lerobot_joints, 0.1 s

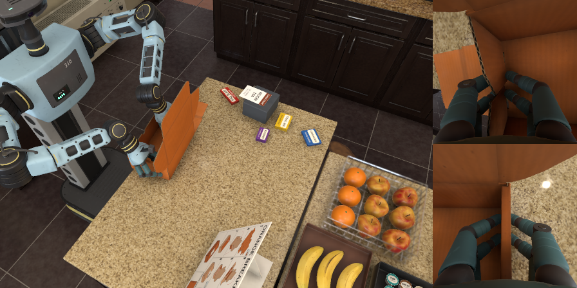R joints 97 37 -103 107 -122 68 -19, 566 -104 899, 57 4 -82, 13 -99 4, 3, tips 19 -10 129, 19 10 130, -19 9 127, -19 -11 127. L joints 115 21 -121 98 -87 76 -19, 509 114 894, 23 24 -94, 2 -97 -25, 4, tips 17 8 129, 19 -13 132, -19 -13 131, -19 7 128. Torso joints 624. Base. Camera 1046 -546 1883, -28 53 -80, 89 46 -1
{"right_j1.pos": 96.5, "right_j2.pos": 37.4, "right_j3.pos": -103.0, "right_j4.pos": 106.9, "right_j5.pos": -121.7, "right_j6.pos": 67.6, "right_j7.pos": -19.4, "right_grip.pos": 3, "right_thumb_x.pos": 18.6, "right_thumb_y.pos": -9.9, "right_thumb_z.pos": 129.3, "right_index_x.pos": 18.6, "right_index_y.pos": 9.8, "right_index_z.pos": 130.1, "right_middle_x.pos": -18.6, "right_middle_y.pos": 9.4, "right_middle_z.pos": 127.4, "right_ring_x.pos": -18.6, "right_ring_y.pos": -11.3, "right_ring_z.pos": 127.0, "left_j1.pos": 114.8, "left_j2.pos": 20.6, "left_j3.pos": -121.0, "left_j4.pos": 97.6, "left_j5.pos": -86.9, "left_j6.pos": 75.6, "left_j7.pos": -18.5, "left_grip.pos": 4, "left_thumb_x.pos": 17.3, "left_thumb_y.pos": 7.9, "left_thumb_z.pos": 129.0, "left_index_x.pos": 18.6, "left_index_y.pos": -12.7, "left_index_z.pos": 131.7, "left_middle_x.pos": -18.6, "left_middle_y.pos": -12.6, "left_middle_z.pos": 131.0, "left_ring_x.pos": -18.6, "left_ring_y.pos": 7.0, "left_ring_z.pos": 127.6, "t1.pos": 624.3, "forward.pos": 0.0, "left.pos": 0.0, "turn_left.pos": 0.0}

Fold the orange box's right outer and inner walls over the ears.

{"right_j1.pos": 95.7, "right_j2.pos": 37.6, "right_j3.pos": -104.1, "right_j4.pos": 108.0, "right_j5.pos": -125.8, "right_j6.pos": 66.7, "right_j7.pos": -16.8, "right_grip.pos": 0, "right_thumb_x.pos": 18.7, "right_thumb_y.pos": 4.9, "right_thumb_z.pos": 122.5, "right_index_x.pos": 18.6, "right_index_y.pos": -14.8, "right_index_z.pos": 117.2, "right_middle_x.pos": -18.6, "right_middle_y.pos": -4.7, "right_middle_z.pos": 120.6, "right_ring_x.pos": -18.6, "right_ring_y.pos": 0.1, "right_ring_z.pos": 121.9, "left_j1.pos": 117.9, "left_j2.pos": 26.5, "left_j3.pos": -117.9, "left_j4.pos": 100.1, "left_j5.pos": -84.0, "left_j6.pos": 75.3, "left_j7.pos": -18.8, "left_grip.pos": 35, "left_thumb_x.pos": 18.3, "left_thumb_y.pos": 31.8, "left_thumb_z.pos": 131.0, "left_index_x.pos": 18.6, "left_index_y.pos": -34.7, "left_index_z.pos": 130.7, "left_middle_x.pos": -18.6, "left_middle_y.pos": -34.6, "left_middle_z.pos": 131.0, "left_ring_x.pos": -18.6, "left_ring_y.pos": 32.0, "left_ring_z.pos": 130.6, "t1.pos": 623.7, "forward.pos": 0.1, "left.pos": 0.0, "turn_left.pos": 0.0}
